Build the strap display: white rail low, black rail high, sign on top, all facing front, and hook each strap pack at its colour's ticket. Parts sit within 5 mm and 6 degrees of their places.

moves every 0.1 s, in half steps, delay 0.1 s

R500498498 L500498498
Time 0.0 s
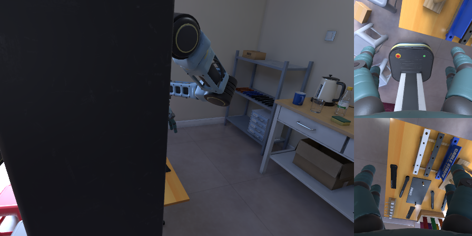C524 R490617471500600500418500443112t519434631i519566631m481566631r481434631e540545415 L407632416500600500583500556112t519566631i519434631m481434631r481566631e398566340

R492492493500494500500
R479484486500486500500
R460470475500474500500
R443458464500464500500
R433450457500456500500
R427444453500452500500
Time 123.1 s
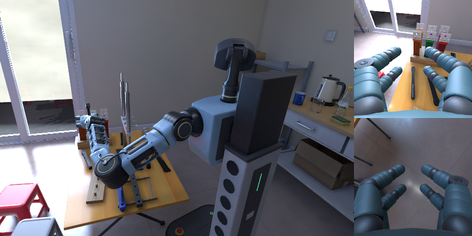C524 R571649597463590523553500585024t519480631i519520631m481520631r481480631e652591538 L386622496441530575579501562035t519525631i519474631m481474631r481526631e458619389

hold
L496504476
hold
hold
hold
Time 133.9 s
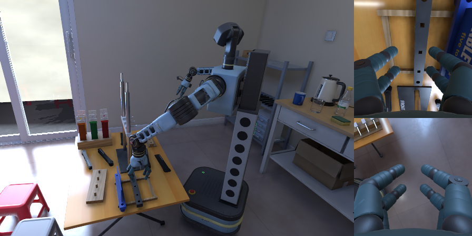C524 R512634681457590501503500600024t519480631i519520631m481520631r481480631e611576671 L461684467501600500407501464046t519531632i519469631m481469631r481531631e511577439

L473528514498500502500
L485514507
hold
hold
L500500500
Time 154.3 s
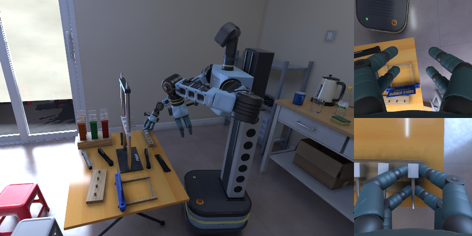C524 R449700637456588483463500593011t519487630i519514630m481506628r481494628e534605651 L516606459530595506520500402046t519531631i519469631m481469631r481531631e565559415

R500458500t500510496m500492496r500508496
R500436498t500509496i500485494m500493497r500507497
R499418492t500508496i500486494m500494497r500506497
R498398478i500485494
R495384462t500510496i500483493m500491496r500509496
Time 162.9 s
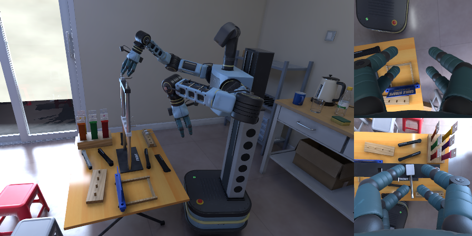C524 R429565557456589485462497592023t518481630i519520630m481516629r481484629e497558614 L517607459530595506520500402046t519531631i519469631m481469631r481531631e565559415

R519522596498500504500m500503502
R522558610t500499500m500502501r500498501
R524584614e538576609
R524604610500500502500e548580606 Le500496500
R523618602e559578601
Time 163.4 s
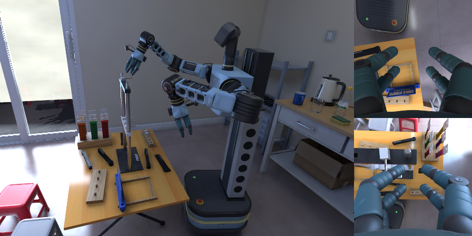C524 R432572575454587484462497593024t518480631i519520631m481520631r481480631e503568632 L516606459530595506520500402046t519531631i519469631m481469631r481531631e565559415

R521628592500502500500
R520634582
R519640570498502498500
R518642561
R518644557
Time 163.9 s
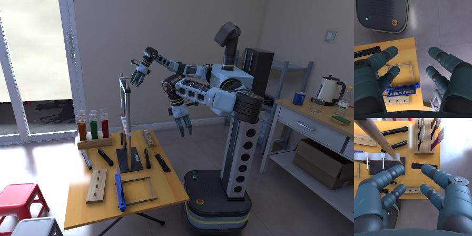C524 R436597591453587484463497593024t518480631i519520631m481520631r481480631e515580648 L516606459530595506520500402046t519531631i519469631m481469631r481531631e565559415

R518646553
R520646552500502498500
R522646552
R524646552
R526646554
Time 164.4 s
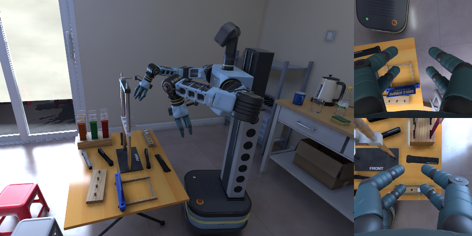C524 R438622600454587484464498593024t518480631i519520631m481520631r481480631e525585654 L516606459530595506520500402046t519531631i519469631m481469631r481531631e565559415

R528644554498502498500
R530642556
R532642559
R534642559
R534642559
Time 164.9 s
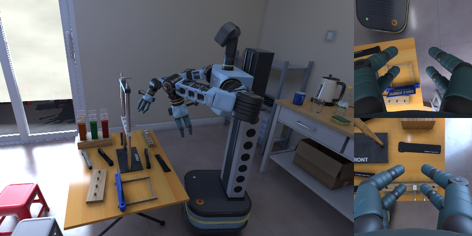C524 R443650610455588484465499594024t518480631i519520631m481520631r481480631e533589658 L516606459530595506520500402046t519531631i519469631m481469631r481531631e565559415

R534640559
R534640559
R534636559500500500500
R530622554
R527600544
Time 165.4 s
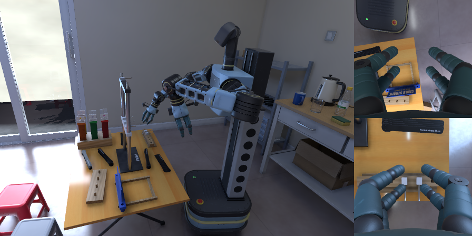C524 R449677621455588483465500594024t518480631i519520631m481520631r481480631e537595658 L516606459530595506520500402046t519531631i519469631m481469631r481531631e565559415

R518566529
R511536517
hold
hold
hold
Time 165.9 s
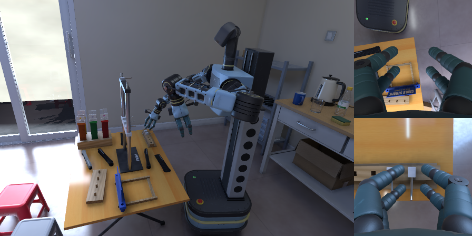C524 R452690627455588483465500594024t518480631i519520631m481520631r481480631e537599656 L516606459530595506520500402046t519531631i519469631m481469631r481531631e565559415

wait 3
R500498498
R498498496
hold
R500498498
hold
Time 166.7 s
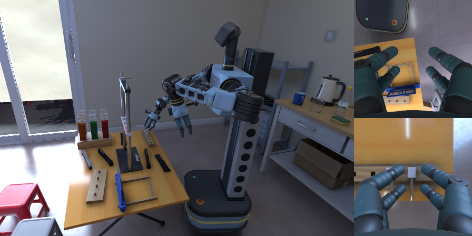C524 R452690627455588484465500594024t518480631i519520631m481520631r481480631e537599656 L516606459530595506520500402046t519531631i519469631m481469631r481531631e565559415

hold
R504510498500502498500
R508522499
R508534499
R506540498
R504542500
R502540498
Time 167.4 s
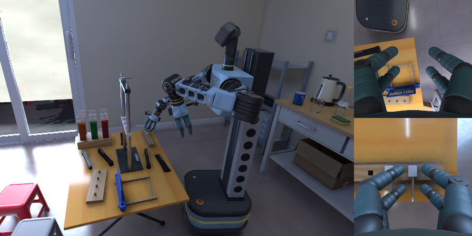C524 R453695627456588484466500594024t518480631i519520631m481520631r481480631e536602654 L516606459530595506520500402046t519531631i519469631m481469631r481531631e565559415

R502528500
hold
hold
hold
hold
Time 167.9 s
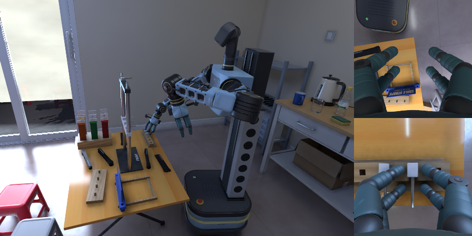C524 R453700627456588484466500594024t518480631i519520631m481520631r481480631e536604652 L516606459530595506520500402046t519531631i519469631m481469631r481531631e565559415

hold
Rt500509500i500494500m500495500r500505500
hold
Rt500504500m500495500
Ri500494500m500495500r500505500
Ri500499499m500495500r500505500
Rt500510496i500486494m500488495r500512495
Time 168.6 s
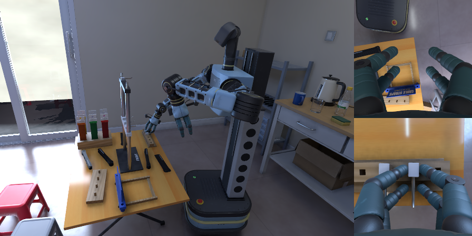C524 R453700627455588484466500594014t518485631i519516632m481514631r481486631e536604652 L516606459530595506520500402046t519531631i519469631m481469631r481531631e565559415

Rt500519491i500474486m500476487r500523487
Rt500523488i500467481m500472481r500528482
Rt500516493i500475487m500484491r500515491
R502496500t500509497i500484493m500494497r500506497
R502484500t500508497i500486494m500496498r500504498
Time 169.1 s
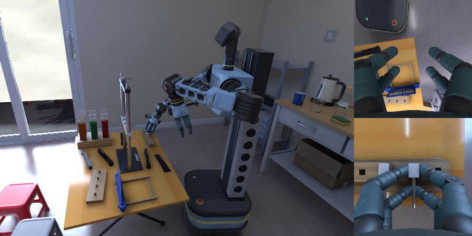C524 R453700627456588484466500594010t518488630i519514631m481505627r481494627e536604652 L516606459530595506520500402046t519531631i519469631m481469631r481531631e565559415

R502468500
R500446498
R500426494
R499406480498500498500t500510496i500484493m500493496r500507497
R497390458t500512495i500481491m500490495r500510495
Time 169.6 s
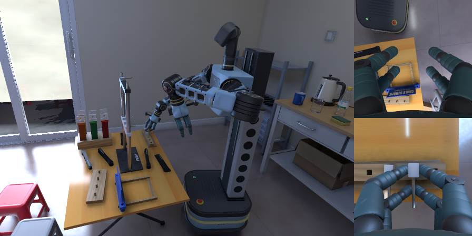C524 R453692626456588484466500594011t518487630i519514631m481506628r481494628e538599656 L516606459530595506520500402046t519531631i519469631m481469631r481531631e565559415

R497380438498498498500t500515494i500477489m500487493r500513493
R496376421t500516492i500475487m500484491r500516491
R497374412498498498500t500518491i500472485m500482489r500518489
R495374407498498498500t500519491i500470483m500480488r500520488
R497376404e472482494
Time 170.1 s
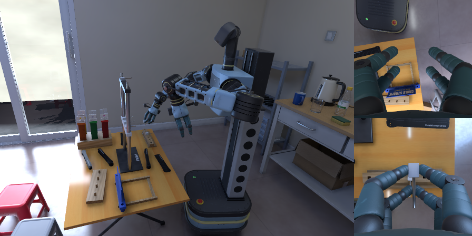C524 R452670614457589483465501594010t518488630i519514631m481505627r481495627e537592659 L516606459530595506520500402046t519531631i519469631m481469631r481531631e565558415

R497378402498496498500
R499378402m500481488r500519488
R499376402
R501376404
R503376404
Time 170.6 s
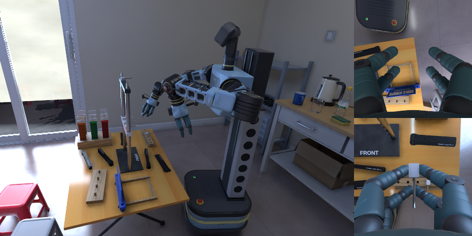C524 R451647596458589482464502593010t518488630i519514631m481505627r481495627e530591656 L516606459530595506520500402046t519531631i519469631m481469631r481531631e565559415

R505376404
R507376404
R509376404
R513376407
R515376407
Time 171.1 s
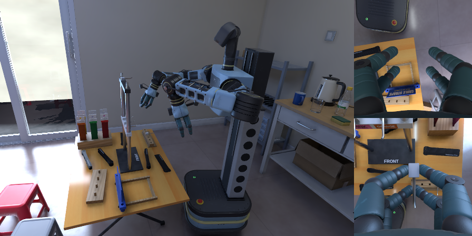C524 R452625579458589482464502593010t518489630i519514631m481505627r481495627e521590649 L516606459530595506520500402046t519531631i519469631m481469631r481531631e565559415

R515376409
R513374409500498502500
R511374409t500513495i500478489m500489494r500511494
R503374412500500502500t500507498i500486495m500497499r500503499
R492374415
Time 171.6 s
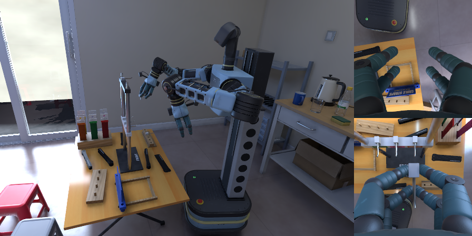C524 R454600560458589482463502593010t518488630i519514631m481505627r481494627e504582631 L516606459530595506520500402046t519531631i519469631m481469631r481531631e565559415

R474374420502502502500m500496498e451408406
R455376428t500509496i500485493m500494497r500505497e463398409 Le500500500
R442386442502502504500t500511495i500483492m500492496r500508496
R439404455t500512495i500481491m500490495r500510495
R448430470500502504500t500513494i500478489m500488493r500512494
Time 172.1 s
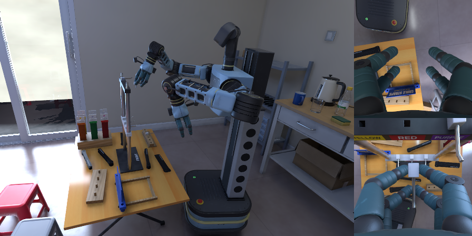C524 R447577546457589483464500593010t518488630i519514631m481506628r481494628e496565614 L516607459530595506520500402046t519531631i519469631m481469631r481531631e565559415

Rt500515493i500475487m500485491r500515492
Rt500517492i500473485m500483490r500517490
hold
Rt500512495i500480491m500490495r500510495
Rt500507498i500487495m500497499r500503499
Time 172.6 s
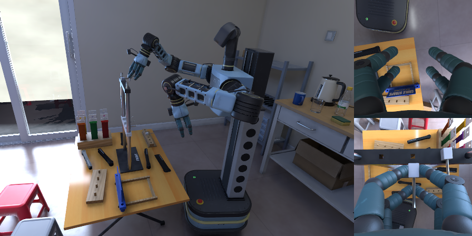C524 R442570543456588484465500594010t518488630i519514631m481505627r481494627e496561609 L516607459530595506520500402046t519531631i519469631m481469631r481531631e565559415

hold
hold
Ri500487495r500503498
R502500504
Ri500488496m500497499r500503499
Rt500507497i500489496m500498499r500503499
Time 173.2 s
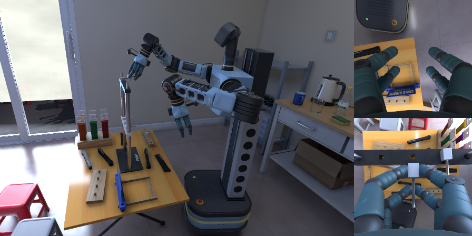C524 R441570543456588484465500594011t518487631i519514631m481506628r481493628e496561610 L516607459530595506520500402046t519531631i519469631m481469631r481531631e565559415

R502498504
Rr500502499
hold
hold
R490502497502500500500
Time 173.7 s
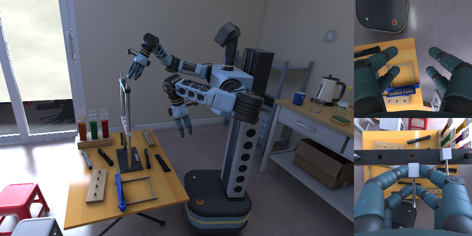C524 R441570543456588483465500594011t518488630i519515631m481506628r481493628e496561610 L516607459530595506520500402046t519531631i519469631m481469631r481531631e565559415

R477504490504500500500
R465504483506500498500i500487495m500497498r500503498
R461504481506498500500
R471502486506498500500t500509496i500485493m500494497r500506497
Rt500511496i500481492m500491496r500509496
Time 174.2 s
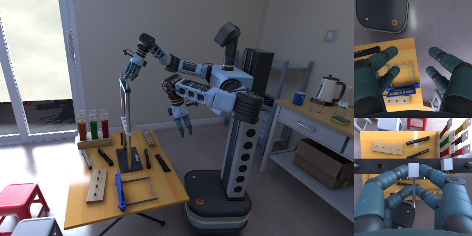C524 R436571540457589486465498594011t518487630i519515631m481506628r481493628e496560605 L516607459530595506520500402046t519531631i519469631m481469631r481531631e565559415

R496504500t500513494i500478489m500488494r500512494
R500506502t500508497i500486494m500496498r500504498
R502512502i500487495r500503499
R502514502
R502512502
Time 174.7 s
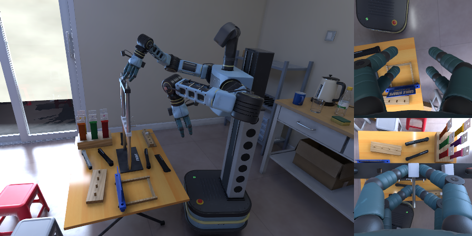C524 R435573540457589487464496593011t518488630i519515631m481506628r481493628e496560604 L516607459530595506520500402046t519531631i519469631m481469631r481531631e565559415

hold
hold
R502500502
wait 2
R502506502
R502514502
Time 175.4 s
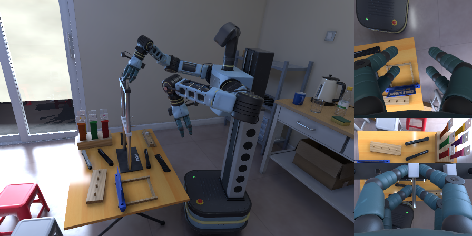C524 R435574540457589487464496593011t518488630i519515631m481506628r481493628e495560604 L516607459530595506520500402046t519531631i519469631m481469631r481531631e565559415

R502520502
R502520502
R502516502
hold
hold
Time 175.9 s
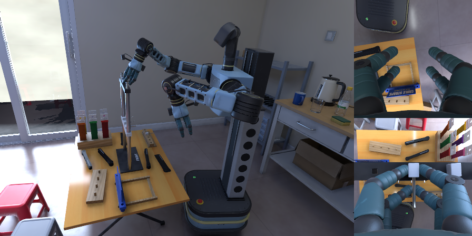C524 R435577540456589487464496593011t518488630i519515631m481506628r481493628e495562605 L516607459530595506520500402046t519531631i519469631m481469631r481531631e565559415

hold
Rt500509496i499484493m500494497r500507497
Rt500511495i499481491m500491495r500510495
Rt500509496i499484493m500492496r500508496
Rt500503499i500495498m500497499r500502499
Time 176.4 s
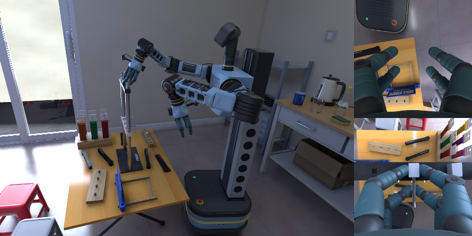C524 R435577540456589487464496593010t518488630i519515631m481506627r481494628e495562605 L516607459530595506520500402046t519531631i519469631m481469631r481531631e565559415

Rt500499500i500501500m500501500r500498500
Rt500496500i500503500m500504500r500496500
Rt500494500i500505500m500505500r500495500
Rt500493501i500505500m500509502r500492502
Rt500493502i500505500m500509503r500492503
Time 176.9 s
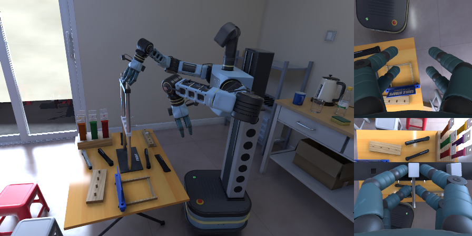C524 R435577540456589487464496593018t519484630i519518631m481510628r481490628e495562605 L516607459530595506520500402046t519531631i519469631m481469631r481531631e565559415

Rt500493502i500501500m500508503r500493503
R502498502m500506502r500495502
R502480504t500495501
R502458504i500499500r500498500
R504432506t500499500
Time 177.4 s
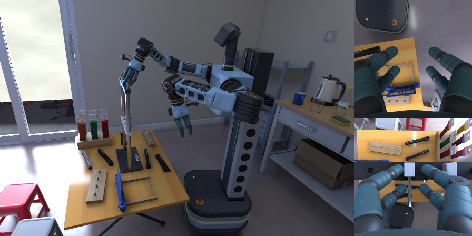C524 R435576540456589487464496593027t519477631i519521631m481519631r481481631e495562605 L516607459530595506520500402046t519531631i519469631m481469631r481531631e565559415

R511418513t500502500r500499500
R526426528t500503500
R541448545498500502500
R559484569e512500587
R574520588e521512622
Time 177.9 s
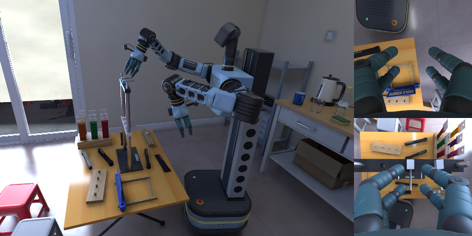C524 R439563545456589486464496593025t519479631i519520631m481519631r481480631e497556608 L516607459530595506520500402046t519531631i519469631m481469631r481531631e565559415

R583554600498500500500e532526641
R583580604e540548639
R575600602498500496500e550562634
R563614599
R547624594498500496500
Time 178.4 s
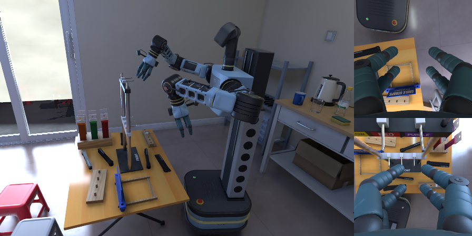C524 R453577563455588485464497593025t519480631i519520631m481520631r481480631e504564634 L516606459530595506520500402046t519531631i519469631m481469631r481531631e565559415

R536632589
R524640582
R514644575500500496500
R505646571
R501646568
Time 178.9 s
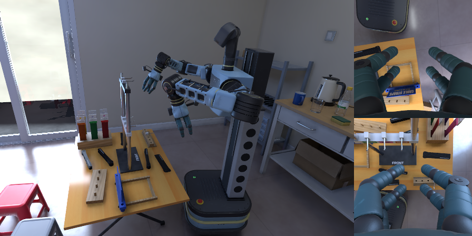C524 R457603579456588484464499593025t519480631i519520631m481520631r481480631e518575651 L516606459530595506520500402046t519531631i519469631m481469631r481531631e565559415

R497646568
R497646566
R497646566
R497646564498502500500
R497646566
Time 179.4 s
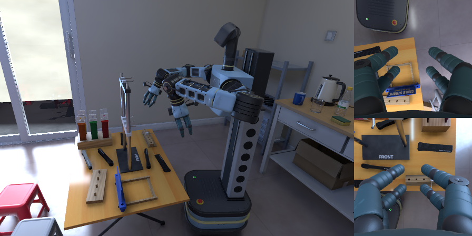C524 R456629590457589484464499593025t519480631i519520631m481520631r481480631e527580657 L516606459530595506520500402046t519531631i519469631m481469631r481531631e565559415

R499646564
R501646566
R503646566
R505646567
R505644569
